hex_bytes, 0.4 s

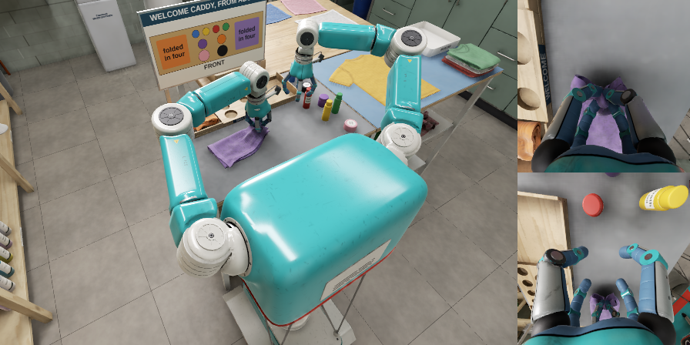R 158 634 893, -1 100 0, -12 0 -99, 61, tips 0 -37 123, 37 0 123, 0 37 123, -37 0 123. L 21 694 778, 11 99 12, 99 -10 -12, 6, tips 0 7 123, 11 0 124, 0 -12 121, -14 0 122. Base. Camera 747, 2 78 63, 100 -2 0

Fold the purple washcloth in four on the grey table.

80080080080080080085380080080080080080080080080080080080070C70E6FA5C3A85802FFF8008008008008008008007FF80F800800800800800800
